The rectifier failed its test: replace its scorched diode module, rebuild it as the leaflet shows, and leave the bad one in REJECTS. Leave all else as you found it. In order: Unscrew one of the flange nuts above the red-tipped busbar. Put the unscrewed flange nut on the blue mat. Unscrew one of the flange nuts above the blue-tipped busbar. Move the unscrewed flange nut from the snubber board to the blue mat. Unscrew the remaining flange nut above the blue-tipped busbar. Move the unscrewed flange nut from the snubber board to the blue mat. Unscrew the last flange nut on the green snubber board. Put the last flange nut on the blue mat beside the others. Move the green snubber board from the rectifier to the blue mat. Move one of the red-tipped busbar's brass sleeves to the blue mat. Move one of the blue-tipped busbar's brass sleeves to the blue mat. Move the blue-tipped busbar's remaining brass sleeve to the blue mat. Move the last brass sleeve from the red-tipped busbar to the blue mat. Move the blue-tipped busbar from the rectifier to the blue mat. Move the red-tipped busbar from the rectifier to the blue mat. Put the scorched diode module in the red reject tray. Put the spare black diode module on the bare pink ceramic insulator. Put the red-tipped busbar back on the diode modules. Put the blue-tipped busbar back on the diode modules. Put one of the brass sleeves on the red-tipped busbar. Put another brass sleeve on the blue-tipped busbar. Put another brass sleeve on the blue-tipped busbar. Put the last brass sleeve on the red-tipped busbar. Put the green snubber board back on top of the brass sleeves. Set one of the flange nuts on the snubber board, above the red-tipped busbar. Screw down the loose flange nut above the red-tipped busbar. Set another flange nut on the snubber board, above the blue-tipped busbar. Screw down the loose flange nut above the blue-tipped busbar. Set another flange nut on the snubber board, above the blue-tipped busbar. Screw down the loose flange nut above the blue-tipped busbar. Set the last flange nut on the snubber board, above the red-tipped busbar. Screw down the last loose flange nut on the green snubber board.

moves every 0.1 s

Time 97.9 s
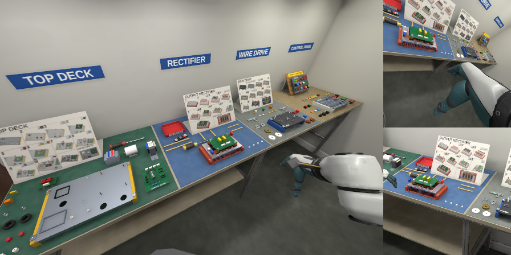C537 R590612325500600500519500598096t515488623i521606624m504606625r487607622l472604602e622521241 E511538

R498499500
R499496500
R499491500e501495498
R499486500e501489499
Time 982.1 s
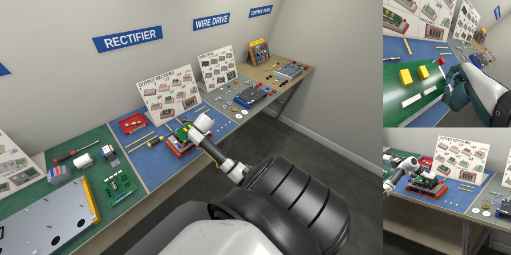C547 R518654388502600509524491597000t515534606i522554608m507545563r490543556l478542551e556626296 E460548

hold
R499500502
Rt504508496i500492495
Rt501502499i501497499
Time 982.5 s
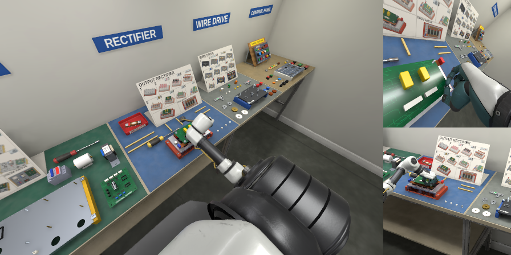C547 R518654388502600508526491596001t516534606i520555608m507545563r490543556l478542551e555626296 E460548

Rt499499500i501501500
Rt499496501i501503500
Rt499495501i500506500
hold
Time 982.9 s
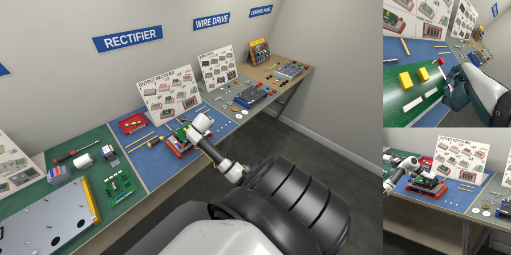C547 R518654388502600509526491596005t515531606i521557608m507545563r490543556l478542551e555626295 E460548

Rt500497500
Rt500497500
R499499499500496500500
R499498500500481500500
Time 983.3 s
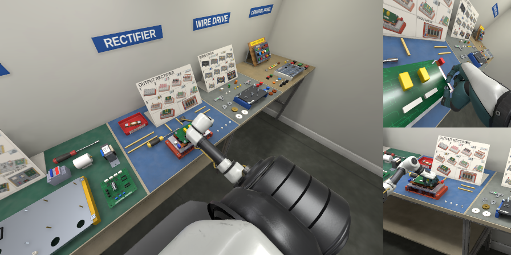C547 R518654388502600508524491597009t515529606i521560608m507545563r490543556l478542551e556626295 E460548

R499496501500464500500
R500496500500456500500
R499497500500455501500t501501501i500502500m500500502r500499501l500499501
R498499500500456501500t502503500i499502500m500499506r500499502
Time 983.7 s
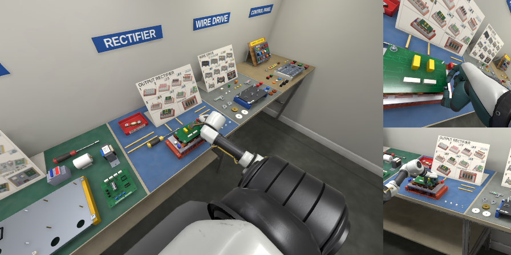C547 R517654389498600508469492595010t515528606i521561608m507545563r490543556l478541551e577613300 E460548

R497500500500459501500t502504500i498502500m500498507r500498506l500499504
R498499500500474501500m500499507r500499504
R498499501501489501500t501502500
Ri499500500r500500502l501498503
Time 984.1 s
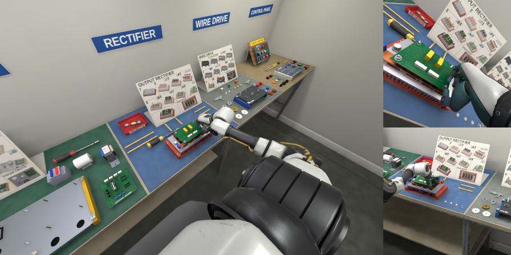C547 R517654388495600507435491576008t517530606i519563608m507543572r490541561l478540555e586601306 E460548

hold
R498499500500499500500r500500502l501499502
R498500500499488500500t500502500r500500502l500500501
R498501499499476500500
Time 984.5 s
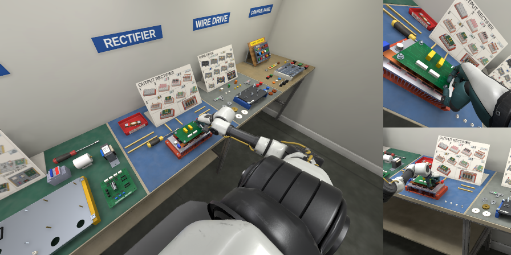C547 R517654388494600506430491571007t517531606i518563608m507543572r490541563l479539557e587599307 E460548

R499500499500472500500t501502500r500499501l500501501
R499500500500481500500
hold
hold
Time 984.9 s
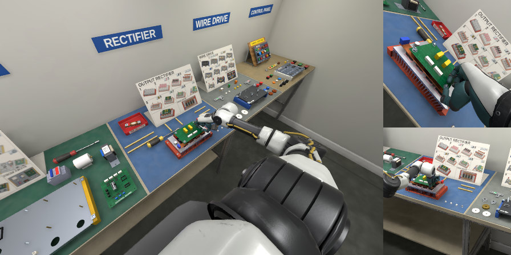C547 R516654388493600504414492550006t518532606i518563608m507543572r490540564l478539558e588594311 E460548

Rt499500501i500499500m499500502r500500502l500500501
Rt499499501i500495500
hold
R499500500i500495500
Ri501495500
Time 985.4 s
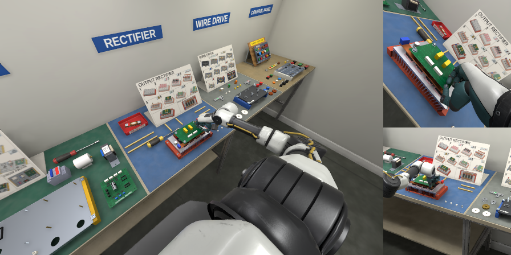C547 R517654388493600504414492550004t518532606i518558608m506543574r490540566l478539559e588594311 E460548

Ri501495500
Ri501495499
Rt500503499i500497498r500500499
Rt500508496i501493495m500500498r500500497l501500498
Rt501513494i502489492m500500497
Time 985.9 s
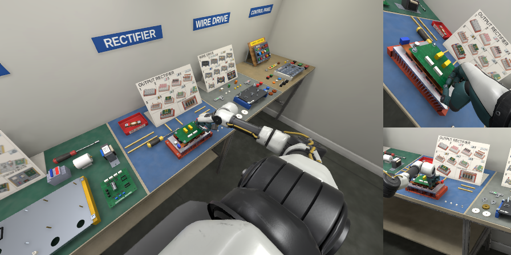C547 R517654388493600504414492550002t518532606i518556609m506543573r490540565l478539559e588594311 E460548

Rm500500497r500500497l501501497
R499501499500508500500m500500497r500500497
R499501499500521500500i501487491m500500497r500500497l500500498
R499501498500529500500m500500497r500500497l500500498
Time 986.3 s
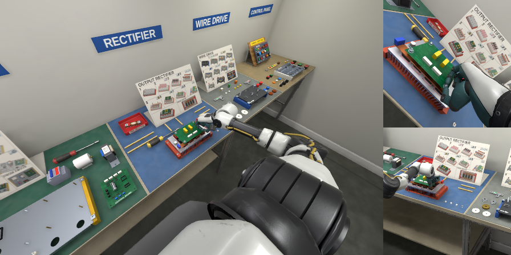C547 R517654388493600505421492561002t518533607i520556609m506543569r490540561l479540555e588595309 E460548

R499501499500533500500
R499501499500538500500m501500497r500501497l500501498
R499501499500542500500
R499500499501532500500i502489493m500500497l500501498
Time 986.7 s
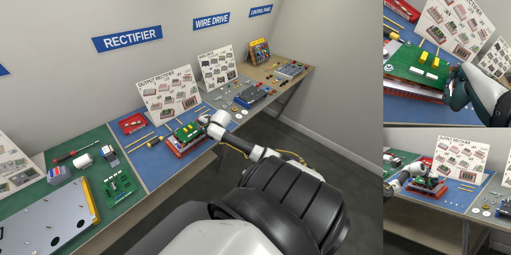C547 R517654388497600507461492592001t516533607i519555608m507543566r490541558l479541553e581610301 E460548

R498500499501516500500m500501498r499501498l500501498
hold
hold
Ri502490494m500501499r500501499
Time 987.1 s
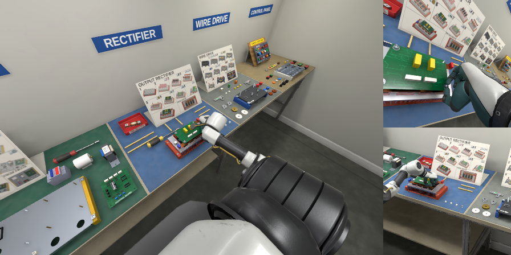C547 R517654388498600509474491596001t515534607i519555608m507544564r490542556l478542551e577614298 E460548

Rt502505497i501495497r500501500
Rt500499500i500501500m500499500r500500501
Rt500497500i500503500m500499501
Rt500495500i499505500r500499500
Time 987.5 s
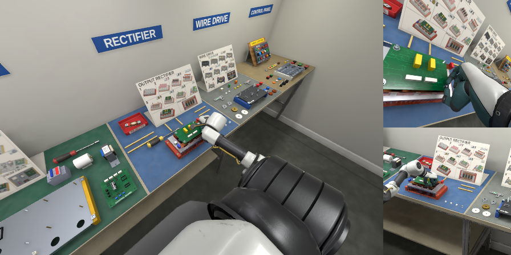C547 R517654388497600509474491596004t515532606i519557608m507544564r490542557l478542551e577614298 E460548

hold
hold
Rt500497501
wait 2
R499493500t500498501
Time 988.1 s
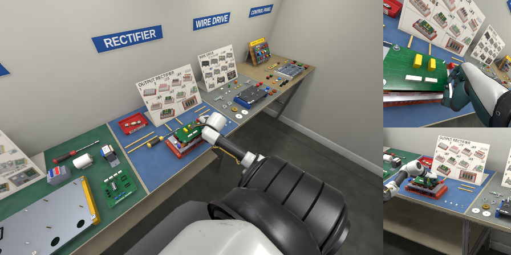C547 R517654388497600508475491596009t515528606i518561608m507544564r490541556l478542551e577614298 E460548

R501486501t500498501
R511484508500501500500t501501501i500503500m500500503r500499502l500499502
R524488516500503500500t502503500m500500506r500499506l500499503
R536499524500505500500i500502500m500499507l501498506
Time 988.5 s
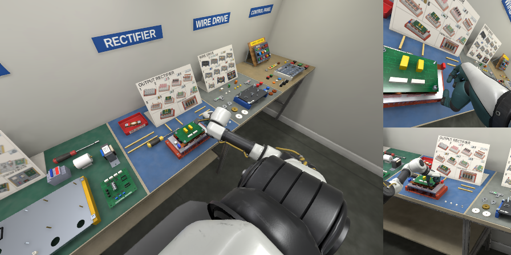C547 R524649392498600509477491597009t516529607i518563608m507544568r490540560l478541554e584606303 E460548

R543509529500506500500m500500506l500499504
R547514532500507500500t501501499r500500502l500500503
R547514532500507500500m500500502r500500502l500500502
R547514532500507499500m499500502r500500502
